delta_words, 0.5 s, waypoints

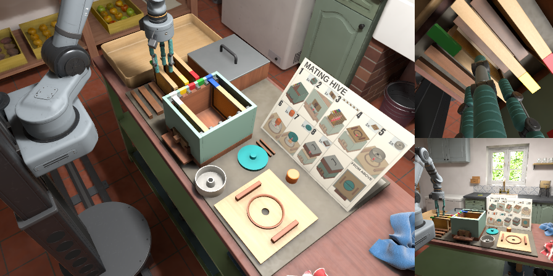R -165 782 978, 0 100 -1, 83 1 56, 43. Camera 942, 0 78 63, 100 0 0

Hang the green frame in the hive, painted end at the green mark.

R left 1 down 32 tipaway 0 close 40
